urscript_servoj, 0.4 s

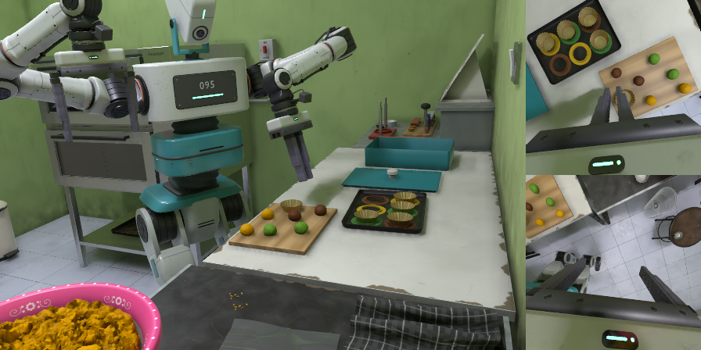R joints 133 70 -99 107 -65 115 -139, 358 -362 293, 0 0 -100, 0 -100 0, 128. L joints 113 29 -112 117 -93 76 -79, 445 113 106, 28 8 -96, 26 -97 -1, 15. Torso joints 328. Base. Camera 1327 -592 438, -81 52 -28, 56 83 -7
servoj([2.3245, 1.2147, -1.7342, 1.8593, -1.1429, 2.0117, -2.4212]) # right
rq_move(0) # right
servoj([1.9805, 0.5042, -1.9468, 2.0348, -1.6231, 1.3203, -1.3751]) # left
rq_move(226) # left
set_torso([0.328])
set_base([0.000, 0.000, 0.0000])

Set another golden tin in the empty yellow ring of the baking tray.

servoj([2.3255, 1.2139, -1.7336, 1.8577, -1.1416, 2.0126, -2.4212]) # right
servoj([1.9112, 0.3716, -1.9830, 2.0368, -1.6993, 1.2733, -1.2171]) # left
set_base([0.000, 0.000, 0.0001])
